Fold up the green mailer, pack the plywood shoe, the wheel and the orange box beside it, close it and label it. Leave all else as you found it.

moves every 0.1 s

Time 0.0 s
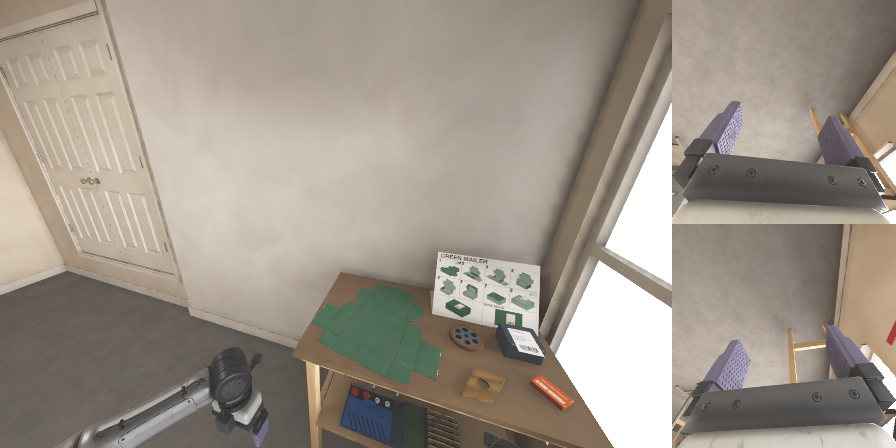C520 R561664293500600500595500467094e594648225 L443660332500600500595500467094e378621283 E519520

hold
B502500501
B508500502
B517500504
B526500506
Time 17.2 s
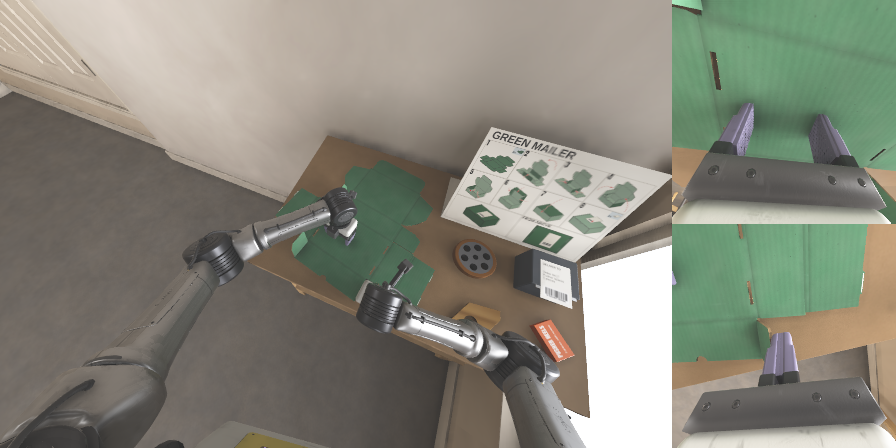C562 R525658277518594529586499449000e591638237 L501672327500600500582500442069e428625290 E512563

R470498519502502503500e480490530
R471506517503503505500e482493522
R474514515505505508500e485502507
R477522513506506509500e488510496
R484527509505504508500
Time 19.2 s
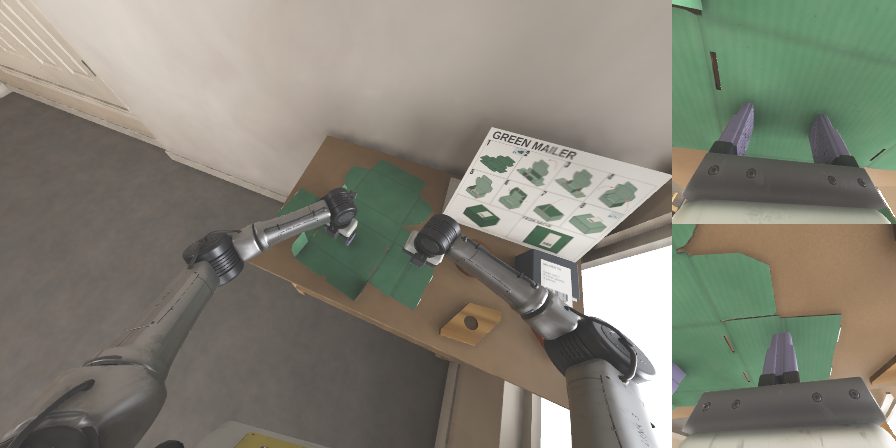C562 R558665303501600501585500447000e612614242 L501672327500600500582500442069e428625290 E512563

R532518524
R510522510
R493517503
R489507505
R492501505
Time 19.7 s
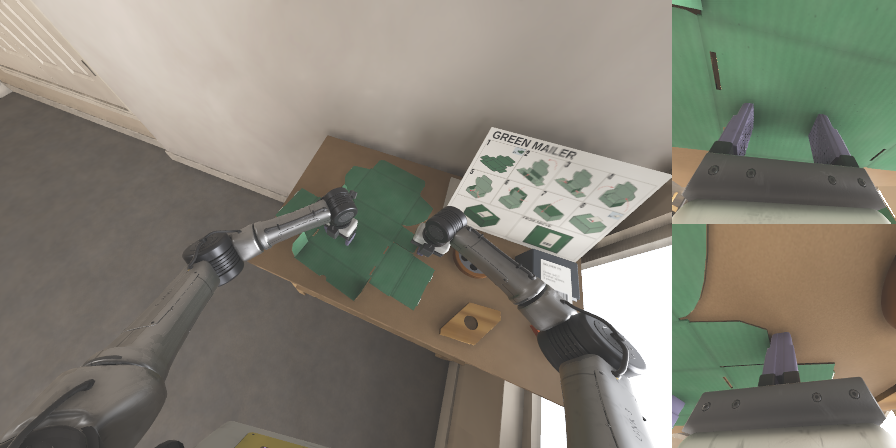C562 R568673313500600500586500449000e610616244 L501672327500600500582500442069e428625290 E512563

R494500503501500499500
R496497501506500497500
R495493501512499494500
R494488501516499492500
R492484502517499492500
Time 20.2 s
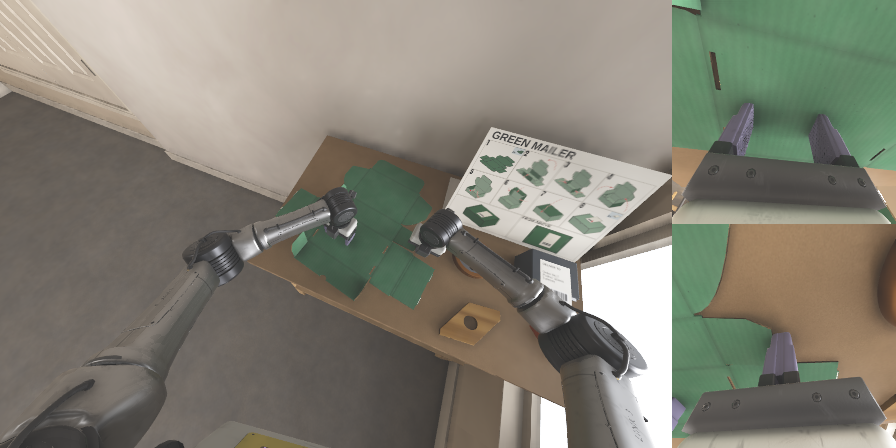C562 R566670314509599513586499449000e611615243 L501672327500600500582500442070e428625290 E512563

R489480505515499493500
R485478507511499494500
R480478511507499497500
R475480513
R471486516
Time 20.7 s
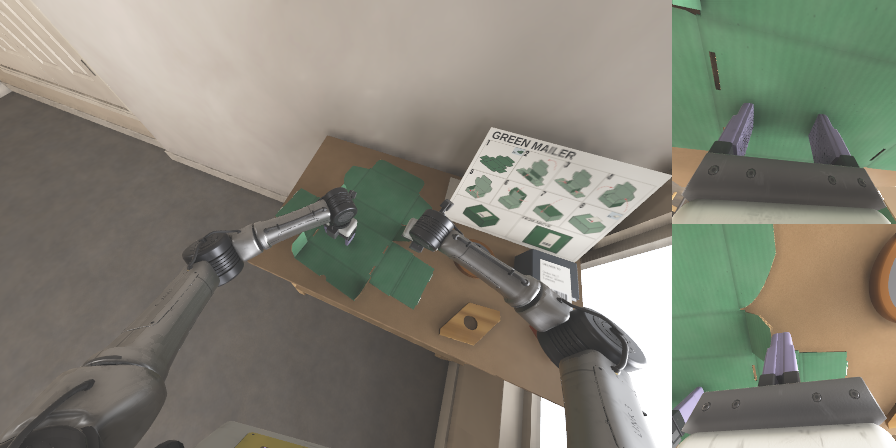C562 R561660318518594529586499448000e609614247 L501672327500600500582500442070e428625290 E512563

R469492519
R469498519501501503500
R470506517503504505500
R473515515505506508500
R477523512506506509500
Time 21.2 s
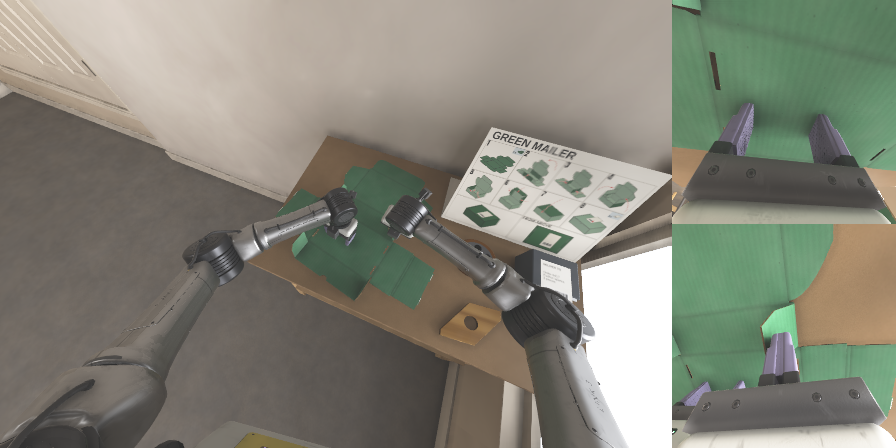C562 R545659329513594532583507445000e596617255 L501672327500600500582500442070e428625290 E512563

R483528509505504508500e487513498
R489528505503502505500
R495519502502500503500
R499507499500499501500 L498506497500500500471
R506489495492499501500 L492489498501500499500
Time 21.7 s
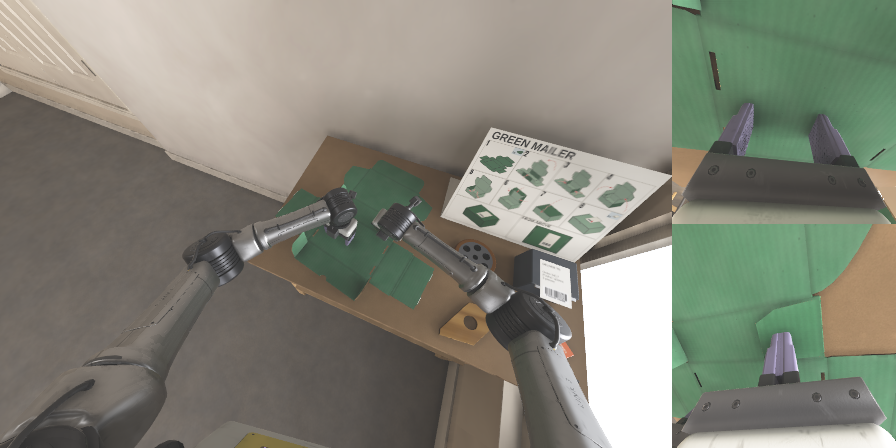C562 R540669332506593537580517443000e592622255 L501672327500600500582500443070e428625290 E512563

R515473489483498502500 L484470498502500498500
R531468480479498501500 L472459497506500495500
R542473474478499500540 L464462495510500493500
R532477479478499505500 L458468490512500492500
R514479492478499511536 L457473486513500491495
